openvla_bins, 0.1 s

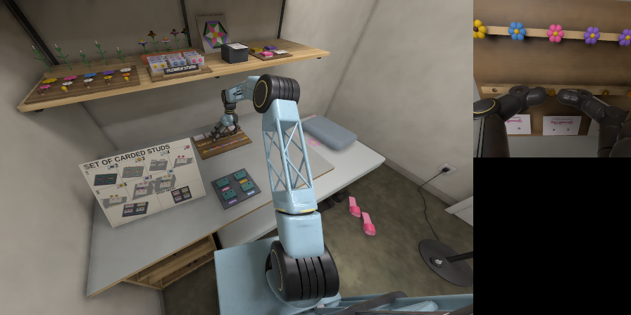R -52 -157 1106, -4 71 71, -88 30 -36, 14, tips 0 -20 158, 30 125 157, 0 17 160, -30 125 156. Base. Camera 1496, 0 -69 -72

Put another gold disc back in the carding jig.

128 128 128 128 128 128 8 128 130 128 128 128 128 128 127 128 128 128 128 128 128 128
